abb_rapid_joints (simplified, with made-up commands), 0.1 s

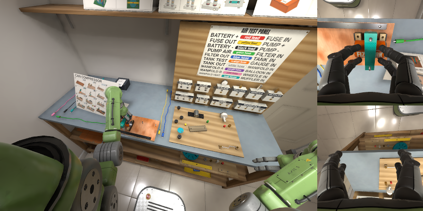R joints 47 -24 82 63 117 152 -18, 358 -493 148, 8 -9 -99, 4 100 -8, 126, tips 18 -74 147, 18 74 147, -18 74 147, -18 -74 147. L joints 22 -8 71 47 56 -142 -57, 493 358 92, 0 0 -100, 2 100 0, 41, tips 18 28 146, 18 -29 146, -18 -29 146, -18 29 146. Torso joints 758. Base. Camera 109 17 744, 65 15 -74, 23 -97 0
T_ROB_R: MoveAbsJ [46.9,-23.6,81.6,63.1,116.8,151.6,-17.8], v10, fine, tool0;
T_ROB_R: g_MoveTo 126.1;
T_ROB_R: Set_thumb [18.4,-73.9,146.7];
T_ROB_R: Set_index [18.4,73.7,146.7];
T_ROB_R: Set_middle [-18.4,73.7,146.7];
T_ROB_R: Set_ring [-18.4,-73.7,146.7];
T_ROB_L: MoveAbsJ [21.5,-8.1,70.8,47.3,55.6,-141.8,-57.1], v10, fine, tool0;
T_ROB_L: g_MoveTo 40.9;
T_ROB_L: Set_thumb [18.3,28.0,146.2];
T_ROB_L: Set_index [18.4,-28.9,146.3];
T_ROB_L: Set_middle [-18.4,-28.7,146.3];
T_ROB_L: Set_ring [-18.4,28.9,146.2];
Set_torso [758.2];
Set_base [0.0,0.0,0.0];

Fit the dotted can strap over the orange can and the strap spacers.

T_ROB_R: Set_thumb [18.4,-73.8,146.7];
T_ROB_R: Set_index [18.4,73.6,146.7];
T_ROB_R: Set_middle [-18.4,73.6,146.7];
T_ROB_R: Set_ring [-18.4,-73.6,146.7];
T_ROB_L: MoveAbsJ [20.4,-8.5,75.0,44.7,57.4,-144.3,-52.2], v200, fine, tool0;
T_ROB_L: g_MoveTo 36.2;
T_ROB_L: Set_thumb [18.3,24.7,145.8];
T_ROB_L: Set_index [18.4,-23.4,145.3];
T_ROB_L: Set_middle [-18.4,-22.6,145.3];
T_ROB_L: Set_ring [-18.4,22.8,145.2];
Set_base [0.0,-0.1,0.0];
